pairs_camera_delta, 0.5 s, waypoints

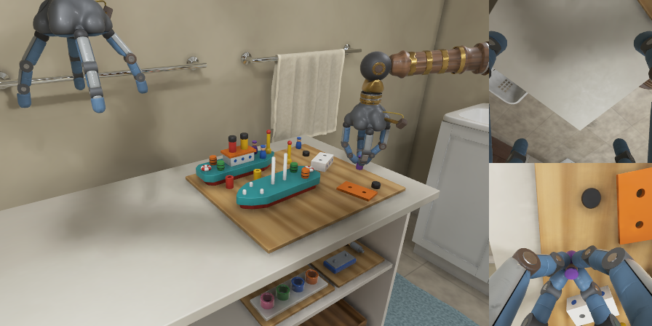R 368 -14 1067, 0 91 42, -99 -6 15, 10, tips 0 -14 179, 16 0 178, 0 16 178, -14 0 179. L -316 -143 682, 0 91 41, 85 -22 48, 195, tips 0 110 179, 110 0 179, 0 -110 179, -110 0 179. Camera 501, 0 -91 -42

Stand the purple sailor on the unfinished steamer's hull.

R: position x=-153 y=-21 z=-107 rotation rx=-0.1 ry=-1.6 rz=-0.6 grip=-10 thumb thumb_x=+0 thumb_y=+8 thumb_z=-4 index index_x=-11 index_y=+0 index_z=-6 middle middle_x=+0 middle_y=-12 middle_z=-6 ring ring_x=+11 ring_y=+0 ring_z=-7 | L: position x=-1 y=+1 z=+0 rotation rx=+0.0 ry=+0.0 rz=-0.1
